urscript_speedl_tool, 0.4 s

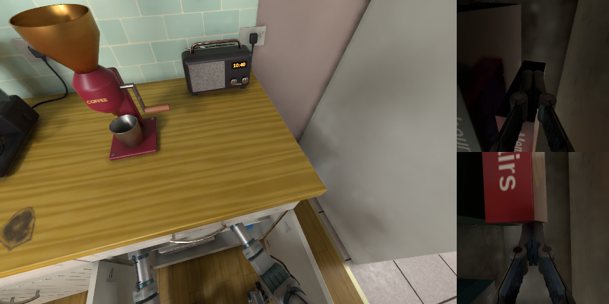R -162 760 421, -67 12 73, -2 -99 14, 0. L -379 758 368, -14 14 98, -3 -99 14, 0. Base. Head -15 53. Camera 937, 0 80 60, 100 0 0

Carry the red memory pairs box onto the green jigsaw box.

speedl(in_tool([0.025, -0.008, 0.071, 0.06, -0.06, 0.05]), a=5) # right
rq_move(255) # right
speedl(in_tool([0.062, -0.004, 0.056, 0.09, -0.03, 0.00]), a=5) # left
rq_move(255) # left
set_base([0.000, 0.000, 0.000])
set_head([0.00, 0.00])
